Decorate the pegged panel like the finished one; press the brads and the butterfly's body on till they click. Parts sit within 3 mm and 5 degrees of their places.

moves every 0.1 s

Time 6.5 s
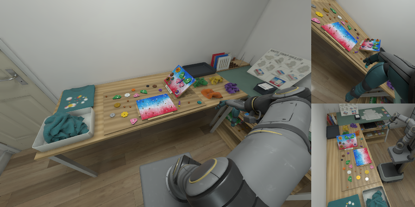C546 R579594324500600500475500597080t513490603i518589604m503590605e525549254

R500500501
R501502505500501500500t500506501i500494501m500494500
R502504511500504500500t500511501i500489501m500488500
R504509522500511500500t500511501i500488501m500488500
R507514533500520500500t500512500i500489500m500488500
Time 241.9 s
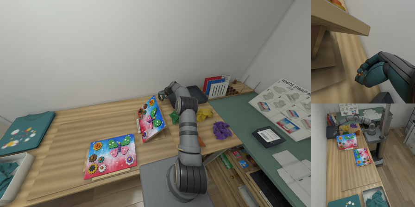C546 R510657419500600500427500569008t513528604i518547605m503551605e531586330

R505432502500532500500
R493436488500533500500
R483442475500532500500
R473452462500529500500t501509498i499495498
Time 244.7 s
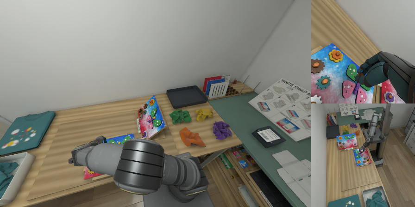C546 R422652309500600500485500599007t513529604i518546605m504551605e492559267

R460528452
R462529454
R464530457
R473528467
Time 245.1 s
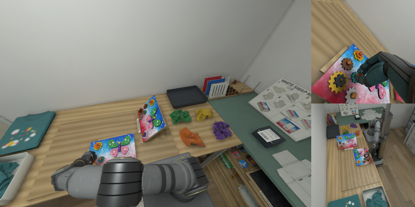C546 R410661295500600500485500599007t513529604i518546605m504551605e481569261

R483523479
R492514490
Rt500509498i499496499
Rt500507498i499498499
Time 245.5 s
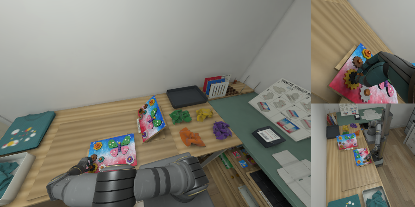C546 R405667289500600500485500599007t513529604i518546605m504551605e477576259

hold
hold
R501499501
hold
R502499502
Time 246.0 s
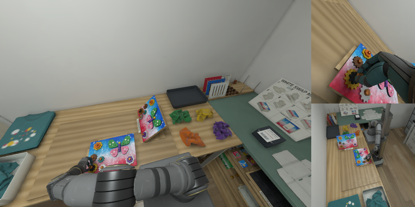C546 R405667289500600499485500599008t513528604i517547605m504550605e477576259

hold
hold
hold
hold
R500500501501500501500
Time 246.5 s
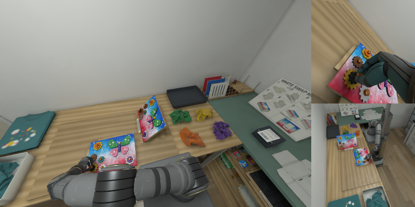C546 R405667290500600500485500599008t513528604i517547605m504550605e477575259

R499502501501500504500
R499504500501500505500
R500505500
R501505501501500501500
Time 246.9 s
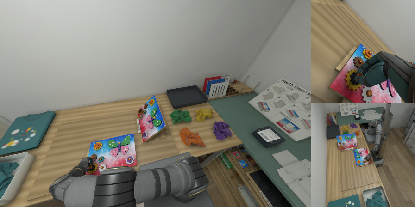C546 R405668290496600501485499599008t513528604i517547605m504550605e477576258

R501505502
R500505501
R500505501
R501504501
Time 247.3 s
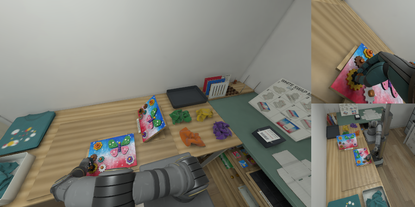C546 R405670290496600501485498599008t513528604i517547605m504550605e476577258

hold
R501501501
hold
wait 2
R501499501t500504499i500499500m500498499
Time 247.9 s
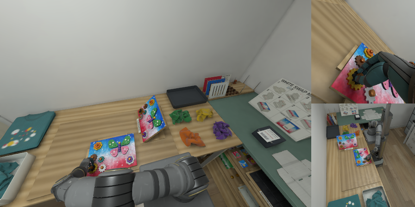C546 R405671290496600501485498599008t513528604i517547605m504550605e476577257

R501498501t500499500i500499500m500499500
R501497501i500501500m500501500
R501497501t500499500i500502500m500502500
R500496501499500499500t500498500i500503500m500503500
